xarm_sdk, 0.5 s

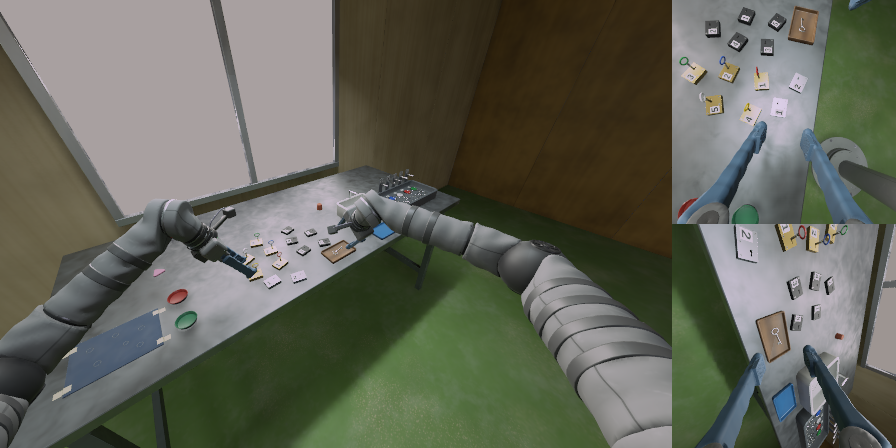R 754 -70 144, 59 22 -78, 64 47 61, 60. L 617 246 145, 30 -36 -88, -77 -63 -1, 54. Camera 109 -5 626, 83 -4 -55, -5 -100 0
right.set_servo_cartesian([754.3, -70.5, 143.6, 142.0, 7.9, 120.4])
right.set_gripper_position(411)
left.set_servo_cartesian([616.8, 246.4, 144.8, -179.7, -28.0, -50.9])
left.set_gripper_position(367)

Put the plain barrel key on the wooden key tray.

right.set_servo_cartesian([752.4, -71.3, 145.9, 142.4, 7.7, 120.6])
left.set_servo_cartesian([616.9, 246.4, 144.7, -179.6, -27.9, -50.9])
